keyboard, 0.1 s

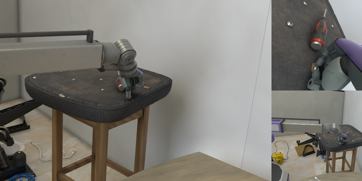R 19 586 1497, 19 98 -2, 8 0 100, 0, tips 17 34 104, 19 60 104, 6 36 87, -9 31 78, -18 32 70. Camera 783, 2 35 94, 100 -7 0

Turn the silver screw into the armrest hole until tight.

> w1 e1 index 1 -3 -1
